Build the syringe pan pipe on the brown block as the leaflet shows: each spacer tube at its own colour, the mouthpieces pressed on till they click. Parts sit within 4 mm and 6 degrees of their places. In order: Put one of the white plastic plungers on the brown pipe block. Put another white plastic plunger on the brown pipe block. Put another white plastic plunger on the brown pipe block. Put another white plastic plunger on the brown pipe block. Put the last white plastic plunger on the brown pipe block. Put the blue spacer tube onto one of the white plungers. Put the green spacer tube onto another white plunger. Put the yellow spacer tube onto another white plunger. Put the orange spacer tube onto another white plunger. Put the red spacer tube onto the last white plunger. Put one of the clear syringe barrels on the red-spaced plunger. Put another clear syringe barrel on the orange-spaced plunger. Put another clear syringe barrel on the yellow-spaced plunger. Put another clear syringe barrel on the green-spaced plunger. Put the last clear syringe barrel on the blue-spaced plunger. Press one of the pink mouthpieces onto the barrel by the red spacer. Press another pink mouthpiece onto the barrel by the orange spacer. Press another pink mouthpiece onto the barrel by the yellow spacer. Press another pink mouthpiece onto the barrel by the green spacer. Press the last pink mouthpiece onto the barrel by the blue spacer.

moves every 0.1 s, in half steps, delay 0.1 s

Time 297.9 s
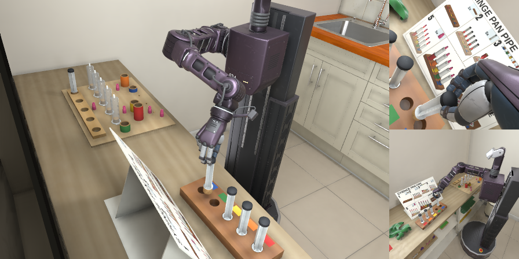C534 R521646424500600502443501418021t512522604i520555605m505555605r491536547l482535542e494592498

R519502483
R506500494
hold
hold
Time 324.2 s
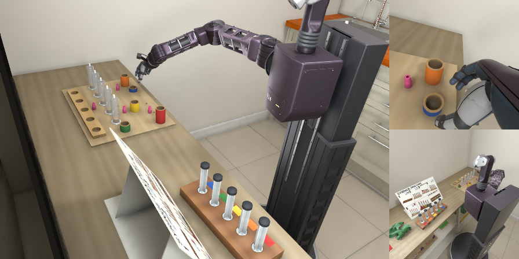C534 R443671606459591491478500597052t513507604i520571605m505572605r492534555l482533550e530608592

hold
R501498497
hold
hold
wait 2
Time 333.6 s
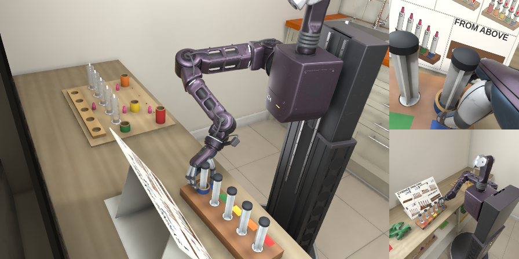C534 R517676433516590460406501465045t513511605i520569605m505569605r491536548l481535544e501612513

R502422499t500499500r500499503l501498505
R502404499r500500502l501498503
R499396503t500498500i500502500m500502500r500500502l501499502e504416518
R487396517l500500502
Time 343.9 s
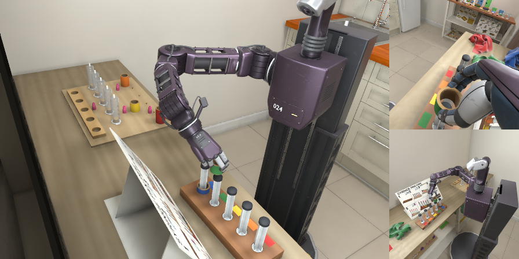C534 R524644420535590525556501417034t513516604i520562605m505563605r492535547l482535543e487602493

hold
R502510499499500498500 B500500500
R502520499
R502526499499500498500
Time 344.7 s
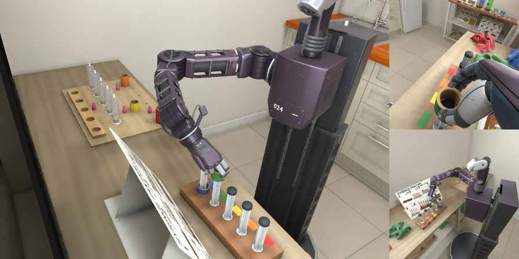C534 R524651420536590524557499418034t513516604i520562605m505563605r492535547l482535543e487606492

R504564499e502530495
R504568499e504530492
R502566499
R503558501
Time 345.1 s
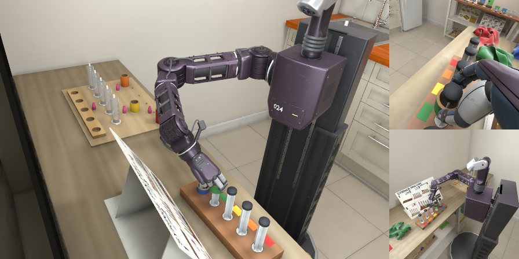C534 R525664420536590524557499418034t513516604i520562605m505563605r492535547l482535543e488612491

R503548501
R502534499
R502524499
hold
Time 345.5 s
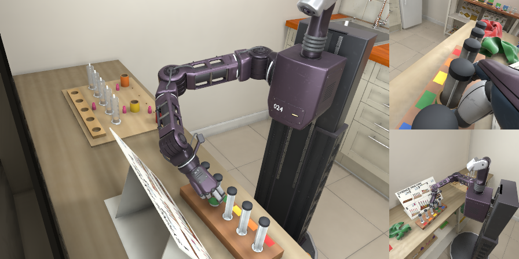C534 R524674420536590524557499418034t513516604i520562605m505563605r492535547l482535543e489619490

hold
R503500501
hold
hold
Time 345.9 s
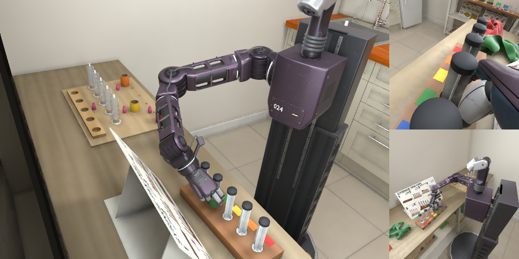C534 R524676420536590524557499418034t513516604i520562605m505563605r492535547l482535543e489619490

hold
R502498499t501514498i499493499m499493499r500501500
R502496499t500505500i500498500m500498500
Rt500499500i500501500m500501500r500499500
R503494501t500497500i500503500m501503500r500499500
R503482501t500496500i500505500m500505500
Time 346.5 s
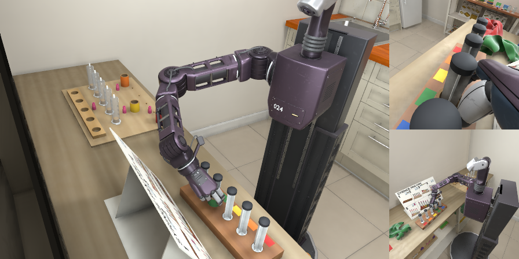C534 R524676420536590524557499418037t513514605i520563605m505564605r492535547l482535543e489619490

R502466499t500494500i500506500m500507500r500500503l500499503
R504444499t500496500m500504500r500499503e494466502
R504426501i500502500r500499506l501498505e494458506
R501408504l500500503e493450511
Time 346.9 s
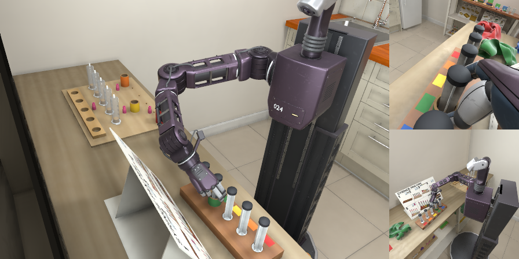C534 R524669420536590524557499418048t513509605i520569605m505570605r492534549l481534545e488616491

R497402510500502500500t500498500i500502500m500502500l500500502e491446518
R489408523500510500500r500500502l500500501
R479414537500518500500m500501500r500500502l501499502
R468428554500526500500
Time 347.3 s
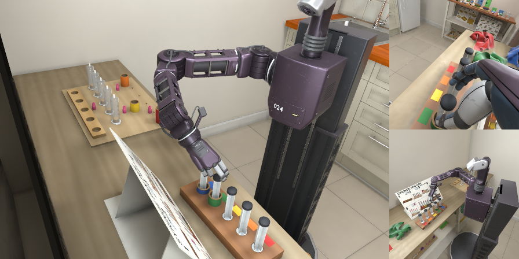C534 R522648423537590522553499415051t513507605i520571605m505572605r492534554l482533548e486603499

R462442562500532500500
R465466557502530499500
R474488545502524499500e504490564
R485510524
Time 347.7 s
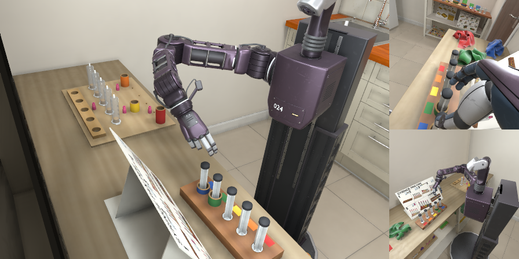C534 R516638433540590515536499407052t513507605i520571605m505572605r492534555l482533550e485600514

R494520508500504500500
R501518502
hold
hold
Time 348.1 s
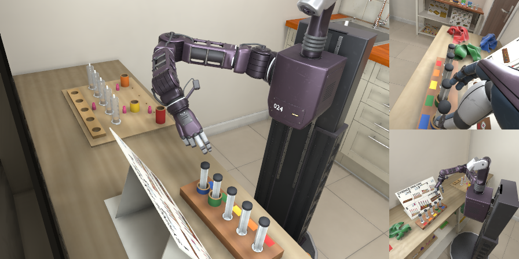C534 R513641436541590513531499405052t513507605i520571605m505572605r492534555l482533550e486600519

hold
B500498500
B498494500
B496487500
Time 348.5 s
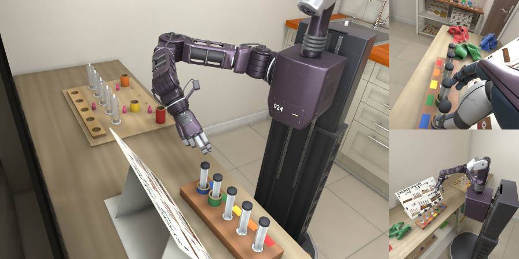C534 R513641437541590513531499405052t513507605i520571605m505572605r492534555l482533550e485600519

B494479500
B493472501
B491466501
B489461500
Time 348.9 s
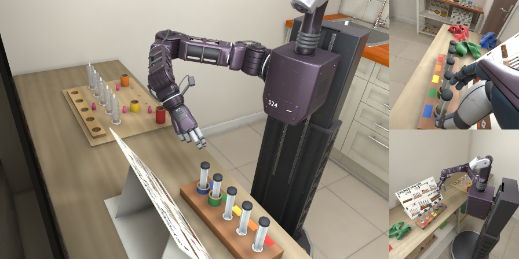C534 R509641444541590513531499405052t513507605i520571605m505572605r492534555l482533550e481600526

B488456500
B487451500
B485446500
B484443500
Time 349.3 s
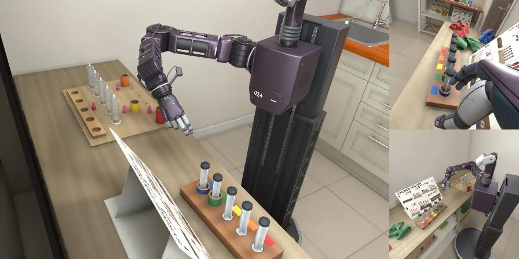C534 R497641464541590513531499405052t513507605i520571605m505572605r492534555l482533550e468600549

B483440501
B483439501
B483438500
B483437500
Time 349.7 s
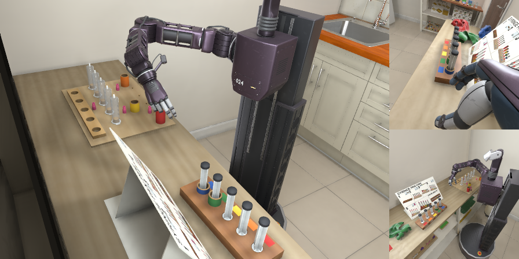C534 R483641487541590513531499405052t513507605i520571605m505572605r492534555l482533550e453600572

B483439501
B484441501
R505498496 B484443500
B485445500
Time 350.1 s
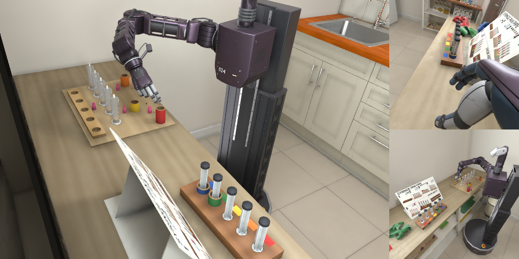C534 R471641508541590513531499405052t513507605i520571605m505572605r492534555l482533550e443600590

B486449500
B488454500
B489459501
B490464501
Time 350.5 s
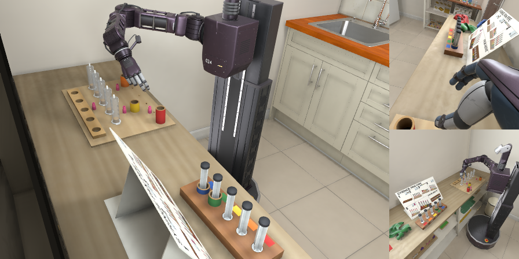C534 R457641530541590513531499405052t513507605i520571605m505572605r492534555l482533550e428600614

B492471500
B494478500
B495485500
B497491500
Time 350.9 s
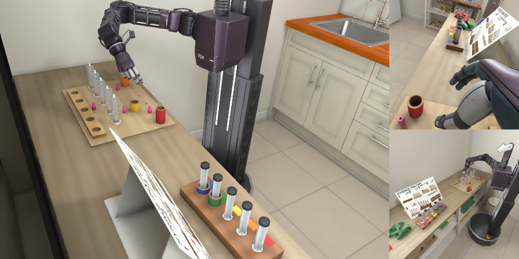C534 R452641540541590513531499405052t513507605i520571605m505572605r492534555l482533550e423600621

hold
hold
hold
hold
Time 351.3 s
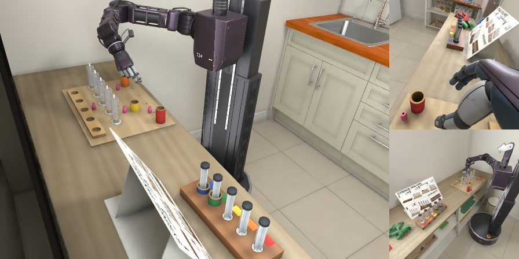C534 R451641542541590513531499405052t513507605i520571605m505572605r492534555l482533550e422600624

hold
R497510510500504500500
R491522518500508500500
R483538531500514500500
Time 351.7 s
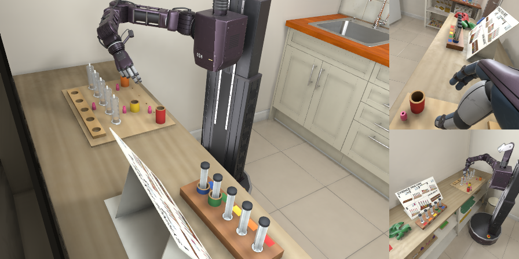C534 R450642543542590512529499404052t513507605i520571605m505572605r492534555l482533550e423601626

R477554542501518502500
R472566552501522502500
R469570556500524500500
R472564552500524500500
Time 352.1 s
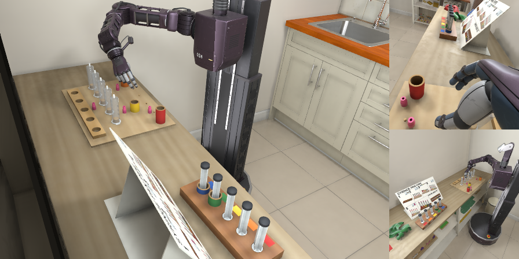C534 R445652550542590507518500402052t513507605i520571605m505572605r492534555l482533550e424605635

R475556545500520500500
R482542532501514502500
R490528520503510501500
R495514510
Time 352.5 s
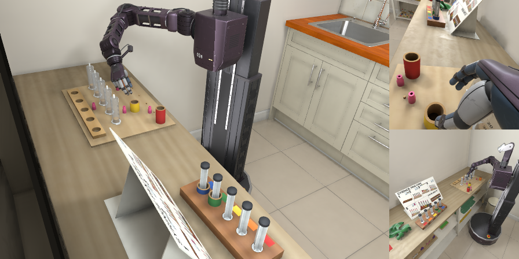C534 R440664560543590501504499400052t513507605i520571605m505572605r492534555l482533550e428609646

hold
hold
hold
R511510496t500502500i500499500m500499500
R521522493t500508500i499496500m500496500r499500499l500500499
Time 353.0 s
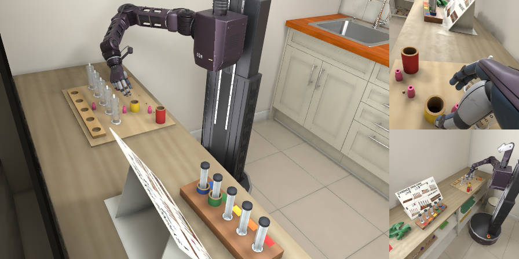C534 R439666561543590501502500400052t513507605i520571605m505571605r492534555l482533550e428610647

R528536490t500502500i500498500m500498500r499500500l500500501e495506485
R526544491t500509499i500495500m500494499r500500499l500500499e493508481
R519546493t500497500i500501500m500501500r500500501l500500501
R509542497t500504500i500495500m500495500
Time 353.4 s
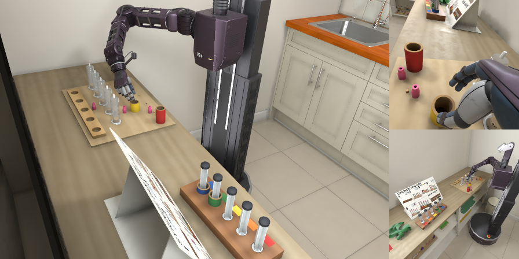C534 R443673560543590501502500400043t513512605i520568605m505568605r491534555l482533550e427611644

R502528499t500504500i500495500m500496500
R500516500t500504500m500495500
Rt500499500m500501500
Rt500506499i499497500m500497500r500500499l500500499
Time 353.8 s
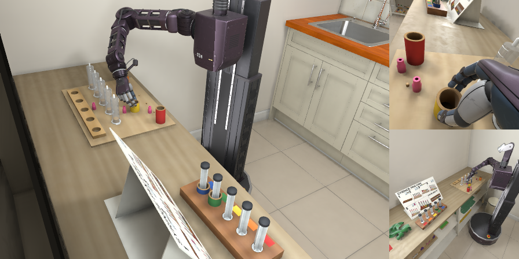C534 R444679559543590501502500400037t513515605i520564606m505565605r492533556l482533550e427613642

Rt501514497i499494499m500494498r500500497l500500498
Rt501517496i499493498m500492498l501500498
Rt500512498i500494499m500494499l501500498
R504492499t500513498i499493499m500493499r500500498l501501498
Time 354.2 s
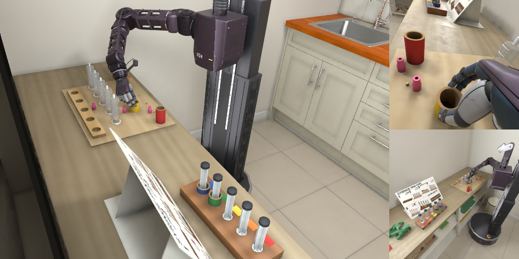C534 R444679559543590501502500400034t513516604i520563605m505564605r492533553l482533549e427613642

R503478497r500500498
R509462488498496501500t501514497i499492499r500500498l500500498
R516450473498490501500r500500498l500500498
R528442452500484500500t501515497r500500498
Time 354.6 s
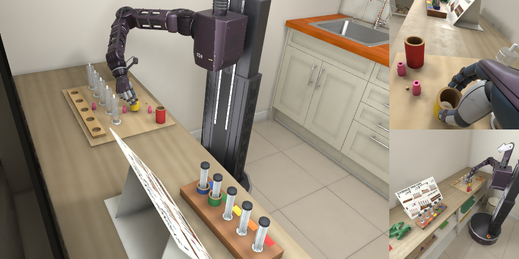C534 R445674558543590501504500400034t513516604i520563605m506564605r492533551l482533546e426611642

R537440432500476500500m499492498r500500498l500500498e478480427
R544444421500472500500r500501498e479480410
R545444418500470500500e483480404
R548444419500470500500t501516497r500501499l500501499e491480401
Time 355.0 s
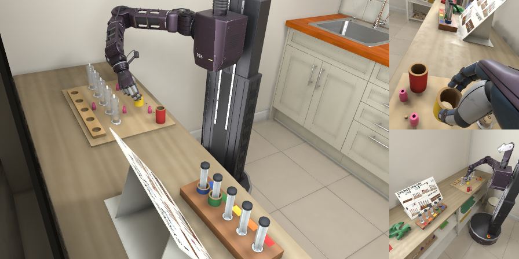C534 R451664546542590507518500402034t513516604i520563605m505563605r492534549l482533544e423608630

R548444419500472500500i499492498r500501499
R548444419500472500500
R546444420500472500500t501517496i499491498r500501499l500501499
R544448425498474501500
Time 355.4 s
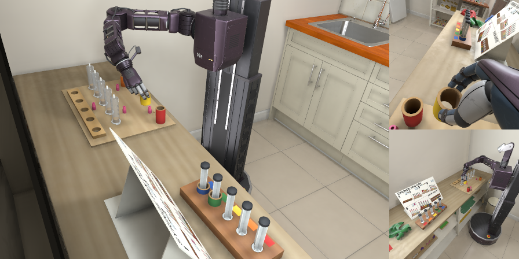C534 R461652530540590516538500408034t513516605i520563605m505563605r492535548l482534543e422604608

R539454435498478501500m501491498r499501499e521484416
R530464451498482501500t502518495m501491497e521482433
R522476467500486500500m500491497
R514486480
